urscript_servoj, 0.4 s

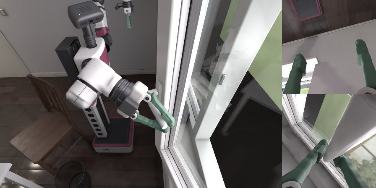R joints 79 91 34 -126 82 -139, 455 -665 1360, 80 -35 -49, 58 20 79, 7. L joints 16 147 100 -32 97 -170, 272 285 1271, 0 0 -100, 0 100 0, 100. Torso joints 749. Camera 414 -874 1675, -6 71 -70, 100 3 -6
servoj([1.3711, 1.5823, 0.6018, -2.1946, 1.4377, -2.4329]) # right
rq_move(238) # right
servoj([0.2816, 2.5602, 1.7407, -0.5513, 1.6956, -2.9654]) # left
rq_move(0) # left
set_torso([0.749])

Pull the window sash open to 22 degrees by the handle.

servoj([1.4064, 1.5879, 0.5886, -2.2089, 1.4494, -2.4723]) # right
rq_move(138) # right
servoj([0.2882, 2.5502, 1.7439, -0.5592, 1.6989, -2.9580]) # left
set_torso([0.750])
